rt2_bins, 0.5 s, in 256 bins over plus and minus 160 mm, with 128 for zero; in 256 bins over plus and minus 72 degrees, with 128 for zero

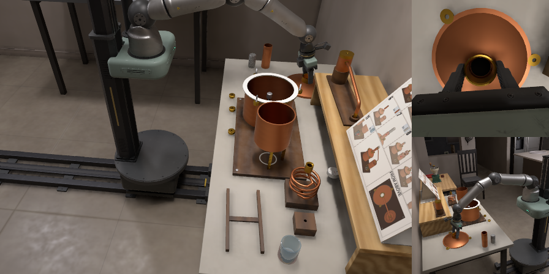R 776 73 747, 22 6 -97, 26 -97 0, 54. Base. Camera 431 -1342 1596, -7 74 -67, 99 10 1

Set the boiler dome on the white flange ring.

0 126 129 142 128 128 128 154 128 128 128
